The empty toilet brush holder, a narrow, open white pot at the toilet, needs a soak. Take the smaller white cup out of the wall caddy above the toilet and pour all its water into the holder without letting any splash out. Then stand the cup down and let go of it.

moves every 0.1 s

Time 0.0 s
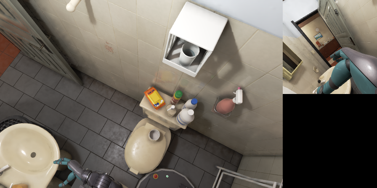C573 R398771226408525469467495594093t515490622i521603619m504605623r487605619l472601598e469781205

R499500501
R499499501
R500496501e500496500
R500492501e500492500
R499488501e500488501
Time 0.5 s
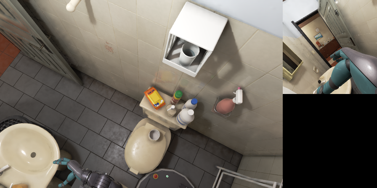C573 R398769226408525469467495594093t515490622i521603619m504605623r487605619l472601598e469779205

R499485501e499485500
R500481501e500481500
R500477501e500477500
R499474501e500474500
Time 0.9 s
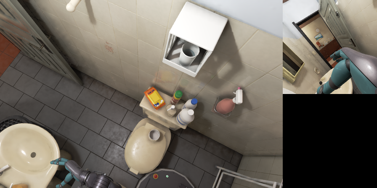C573 R398761226408525469467495594093t515490622i521603619m504605623r487605619l472601598e469771205

R499474501e499474500
R499476501e500476500
R500481501e500481500
R500483501e500483500
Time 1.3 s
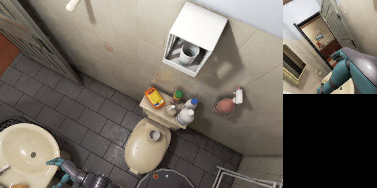C573 R398751226408525469467495594093t515490622i521603619m504605623r487605619l472601598e469760205

R499479501e500479500
R499478501e500477500
R499478501e500477500
R500478501e500477500
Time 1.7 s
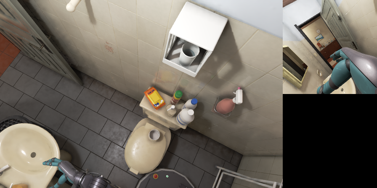C573 R398741226408525469467495594093t515490622i521603619m504605623r487605619l472601598e469751205

R500477501e500477500
R499477501e500477500
R499481501e500480500
R499481501e500481500
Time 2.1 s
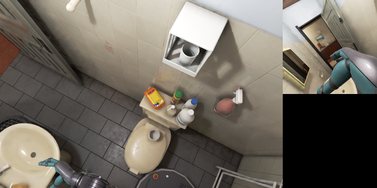C573 R398732226408525469467495594093t515490622i521603619m504605623r487605619l472601598e469741205

R499482502e500481500
R499480502e500480501
R500482501e500481500
R500481501e501481500
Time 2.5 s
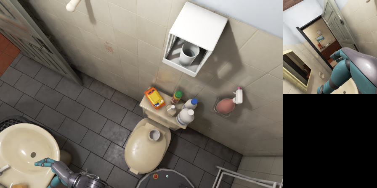C573 R398723226408525469467495594093t515490622i521603619m504605623r487605619l472601598e469733205

R499481501e500480499
R499480501e499480500
R499480501e500480500
R500482501e500482500
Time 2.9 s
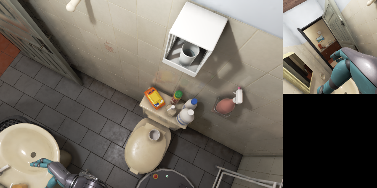C573 R398715226408525469467495594093t515490622i521603619m504605623r487605619l472601598e469724205

R500481501e500481500
R499480501e500479500
R499477502e499477500
R499477501e500477500
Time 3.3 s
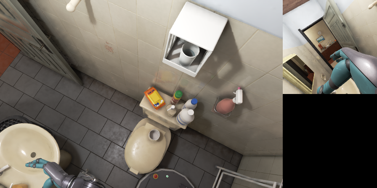C573 R398706226408525469467495594093t515490622i521603619m504605623r487605619l472601598e469715205

R500482501e500482500
R499484501e500483500
R499483502e500482500
R499486501e500485500
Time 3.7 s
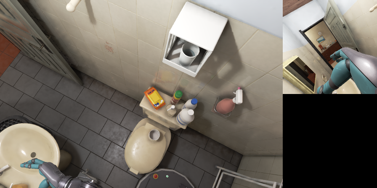C573 R398698226408525469467495594093t515490622i521603619m504605623r487605619l472601598e469707205

R500491501
R500495501
hold
hold
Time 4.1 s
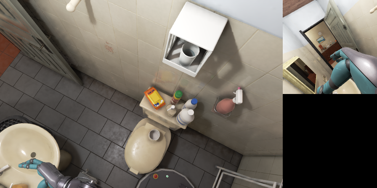C573 R398695226408525469467495594093t515490622i521603619m504605623r487605619l472601598e469705205

hold
R502499505502500499500t500501500i500499500m500499500r500499500l500499500
R507500511506501497500t500504500i500496501m500496500r500496500l500497502
R516500519511502494500t500505500m500495500r500495500
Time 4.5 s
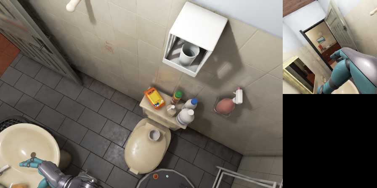C573 R399695227409528471467492594093t515491622i521602619m504604623r487604620l472600599e470704206

R523500526515502491500t500505500m500495500r500495500
R529500532519502489500t500505500m500495500r500496500l500498501
R533500537522502487500t500504500m500495500r500496500l500497502
R535501538523503486500t500501500i500504499m500499500
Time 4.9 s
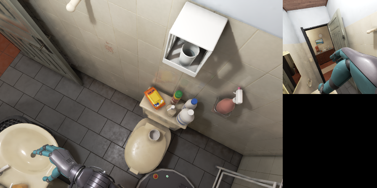C573 R412696241414548484467471590086t515498622i521600620m504597623r488598620l472597601e479700213

R535501537522503486500t500510501i500498501m500497500
R536501537522504485500t500501500i500502500m500499500
R537500536521504484500i500498501
R538500535521504484500i500496501
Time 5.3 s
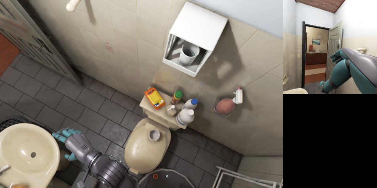C573 R429697257427567508463451579082t515501622i521601620m504596623r488596620l472596602e489697220

R538500535520504484500
R540500536520505482500
R540500535519505482500
R541500534519505481500
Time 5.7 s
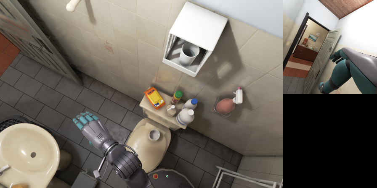C573 R447697273446577534454440565081t515499622i521596621m504596623r488596620l472596602e498694227

R541499533518504481500
R542498533518505480500
R543498532517505479500
R544498531517505479500t500506500i500501500m500498500
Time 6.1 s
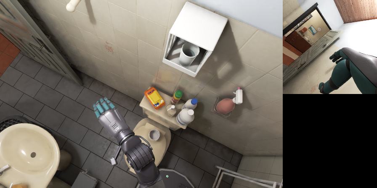C573 R467697288472577557440440552081t515499622i521596621m504596623r488596620l472596602e507692232

R545498531516505479500t501517500i500496501m500495500
R546497531515505478500t500499500i500501500m500501500
R546497530514505477500t500496500i500501500m500501500
R546497529514504477500t500490500i500501500m500503500
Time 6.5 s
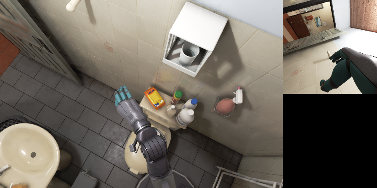C573 R488695302500566575425451544076t515504622i521596621m504595623r488596620l472596602e517692238

R546497528513504476500
R546496528512504476500
R547496527512504476500
R547496526512504476500
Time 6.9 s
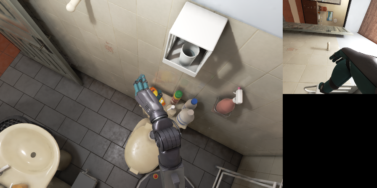C573 R510693314524547585413471541081t515500622i521596621m504595623r488596620l472596602e527692244

R546496525511503476500
R542496523509503478500
R536497520508503481500
R525498514505502486500
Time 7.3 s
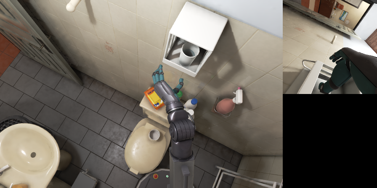C573 R530690324540523589409494542081t515500622i521596621m504596623r488596620l472595602e537694251

R514498508503501491500
R505499503
R500500500501501499500
hold
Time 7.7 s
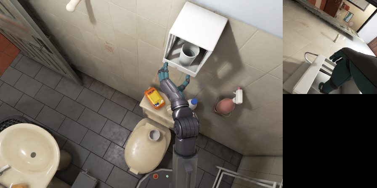C573 R534689326542517589410500543081t515500622i521595621m504596623r488596620l472595602e540694252

hold
hold
hold
R497500501
hold
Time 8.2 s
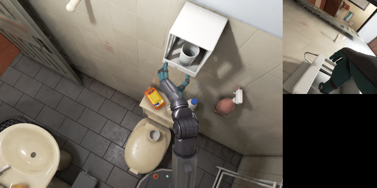C573 R534689326543517589410500543081t515500622i521595621m504596623r488596620l472595602e539694252

hold
R498499500
hold
hold
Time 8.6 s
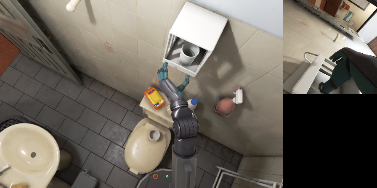C573 R534689326543517589410500543081t515500622i521595621m504596623r488596620l472595602e539694252

R500500503
R502499507500501500500
R506499513500502500500
R510499518500504500500
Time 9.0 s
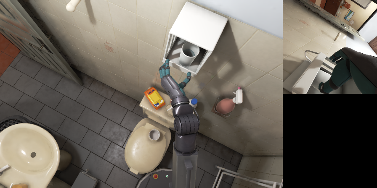C573 R536689330544517588411500545081t515500622i521595621m504596623r488596620l472595602e540694255

R511499522500506500500
R511499523500507500500
R510500522500508499500
R508500519500508499500
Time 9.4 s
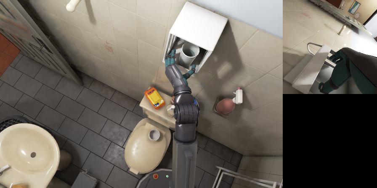C573 R542689340554517582416500555081t515500622i521595621m504596623r488596620l472595602e540693264

R507500517500508500500
R507500514500507500500
R506500513500506500500
R505499511500506500500
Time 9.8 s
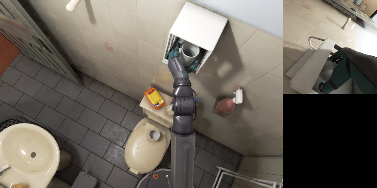C573 R546689346562518577422500563081t515500622i521595621m504596623r488596620l472595602e539692270

R503499509500504499500
R501500507500503499500
R500500504
hold
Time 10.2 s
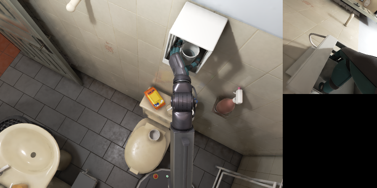C573 R548689348565518574425501566081t515500622i521595621m504596623r488596620l472595602e538692274

R498500500
hold
Rt500501500i500498501m500498500r500499500l500499501
Rt500505500i500495501m500495500r500496500l501496502
Rr500496500
Ri500496501m500495500r500496500l500496502
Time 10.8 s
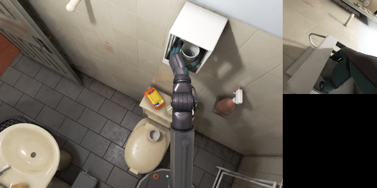C573 R547689348565518574425501566073t515504622i521591622m504591623r488593620l472592603e538692274

Rt500503500i500496501m500495500r500496500l500496502
Ri500493501m500495500r500496500l500496501
Rt500503499i500494500m500495500r500496500l500496501
Rm500495500r500496500l500497501
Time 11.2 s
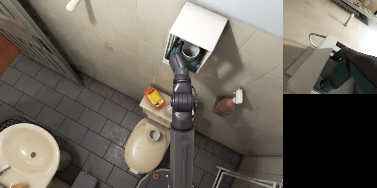C573 R548689348565518574425501566063t516506622i521584623m504585623r488588620l472587605e538692274

Rt499503500i500498500m500495500r500496500l500501500
Rt499503500i500496500m500495500r500496500l500501500
Rt500504500i500494500m500495500r500496500l500497501
Rt500499500i500501500m500495500r500495500
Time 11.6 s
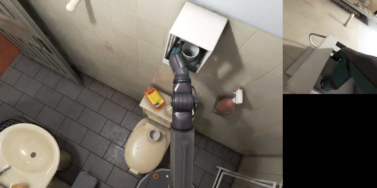C573 R547689348565518574425500566057t515508622i521581623m504580623r488583620l472586605e538692274

Rt500505500i499500500m500499500r500494500l500495501
Rt500514499i500495500m500497499r500494500l500499500
Rt501524497i500489500m500495499r500497500l501501500
Rt501525496i500489500m500493499l501504499
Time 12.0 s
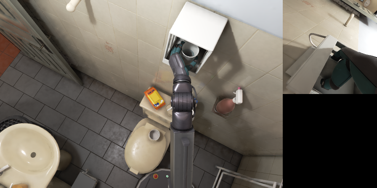C573 R547689348565518574425501566055t516510622i521581623m504580623r488581620l472585606e538692274

Rt501525495i500487499m500491498r500496499
R498497500l500499500
R498493499500499500500i500486499l500499500
R497487497501498500500t499524495
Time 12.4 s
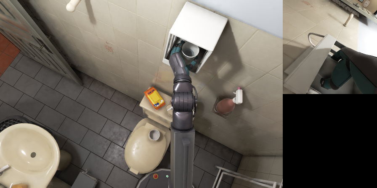C573 R547687348564518575424501565054t517511622i521581623m504579623r487580619l472585605e538691274

R496483496501497500500l500503499
R494481493500497500500l500504499
R492482489500496500500
R489486484500495500500t498524495l500503499
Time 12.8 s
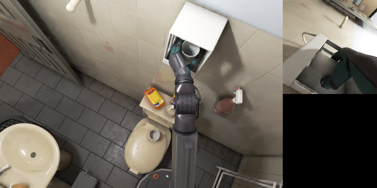C573 R545680344560517578421500561054t517511622i521581623m504579623r487581619l472589604e539684271

R487490479500495500500l500501500
R485495474500494500500
R483499471500493500500
R482501469500493500500
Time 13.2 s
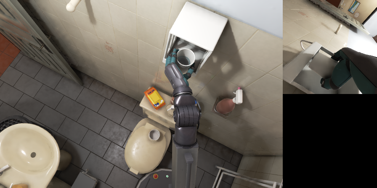C573 R539678333552517584415500553054t516511622i521581623m504579623r487581619l472590604e538683261

R482503469500493500500
R484504473499494500500
R487503479500495500500
R491502486500497500500
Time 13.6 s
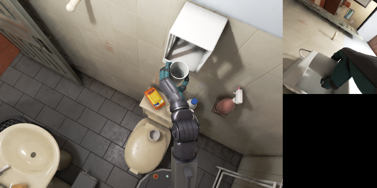C573 R533679322545517588411500546054t516511622i521581623m504579623r487581619l472590604e537685250

R494502492499498500500
Rt497524495i499487499r501496500l500499500
R498500500
hold
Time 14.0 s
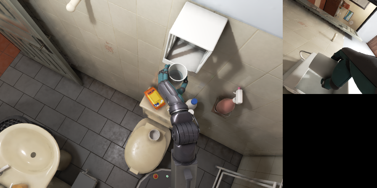C573 R532680321544518588411500545054t515511622i521580623m504580623r488581619l472589604e537685248

R498499500l500503499
R498500500l500505498
R498504500
R498512500e500512500
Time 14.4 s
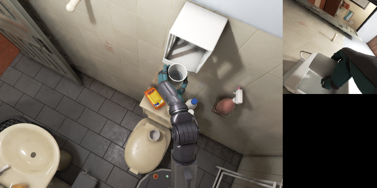C573 R532681320544518588411500545054t514511622i521580623m504580623r488581619l472594602e537686247

R498520501t499524495r500496500l500504498e500520500
R498524501e500524500
R498523500l500505498e500524500
R498522500t500524495l500504498e500523500
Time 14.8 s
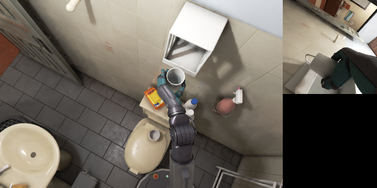C573 R532691321544518588411500545054t514511622i521580623m504580623r488581619l472598600e537696247

R498522500e500523500
R498521500e500522500
R498516500e500517500
R498508501
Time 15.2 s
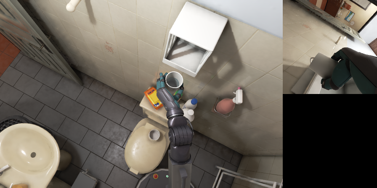C573 R532700320544518588411500545054t515511622i521580623m504580623r488581619l472600599e537705247

hold
hold
hold
hold
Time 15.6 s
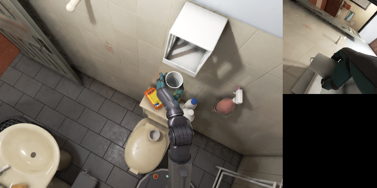C573 R532699321544518588411500545054t515511622i521580623m504580623r488581619l472600599e537705248

R497506499500501500500
R495514499500503500500
R491525498500505499500
R488535497500507499500
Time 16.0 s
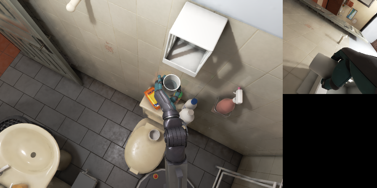C573 R530707320549517585413501550054t515511622i521580623m504580623r488581619l472600599e534711247

R487544496500509500500
R486551496500509500500
R485553495500509500500
R485553494499509500500
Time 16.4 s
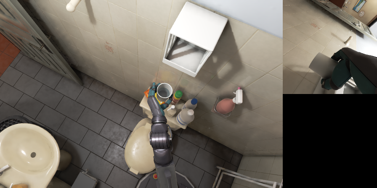C573 R525729318560517578421500561054t515511622i521580623m504580623r488581619l472600599e524730244

R485553494499509500500
R486553494500508500500
R487552494500507499500
R487552493499507500500
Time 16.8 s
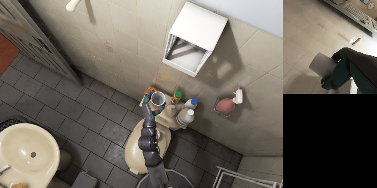C573 R520752315569517570429501570054t515511622i521580623m504580623r488581619l472600599e514750241

R487553493499507500500
R488553493499507500500
R489552493499507500500
R489552493500507500500
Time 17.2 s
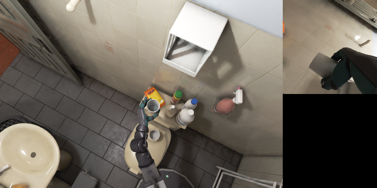C573 R516775311576517563436501577054t515511622i521580623m504580623r488581619l472600599e507770238

R489553493500506500500
R490553493499506501500
R491553493499506501500
R491553492499505500500
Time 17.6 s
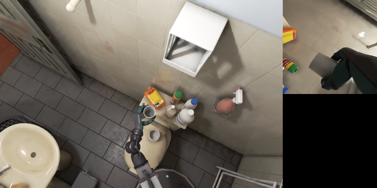C573 R512799308581517556444500583054t515511622i521580623m504580623r488581619l472600599e500789236

R492553492499505500500
R493553493499505500500
R493554493500505500500
R494553492500505501500
